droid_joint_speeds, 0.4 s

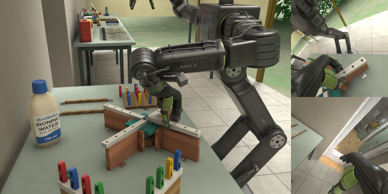R joints 101 81 -48 114 -87 107 -148, 353 -382 383, 0 0 -100, 100 0 0, 96, tips 15 -12 123, 21 106 124, 4 106 125, -13 107 122, -28 104 102. L joints 89 79 -96 83 119 -107 -126, 328 463 102, -1 2 -100, 68 73 1, 15, tips 16 -31 124, 24 -61 125, 6 -61 125, -10 -43 56, -22 -41 51. Torso joints 429. Base. Camera 456 1151 464, -7 -92 -38, -100 8 0

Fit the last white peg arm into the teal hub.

[0.00, 0.00, 0.00, 0.00, 0.00, 0.00, 0.00, 0.00, 0.000, 0.000, 0.000, 0.000, 0.000, 0.000, 0.000, 0.000, 0.000, 0.000, 0.000, 0.000, 0.000, 0.000, 0.000, -0.02, 0.00, -0.01, 0.00, -0.01, 0.03, -0.01, 1.00, 0.000, 0.000, 0.000, 0.000, 0.000, 0.000, 0.000, 0.000, 0.000, 0.000, 0.000, 0.000, 0.000, 0.000, 0.000, 0.000, 0.000, 0.000, 0.000]
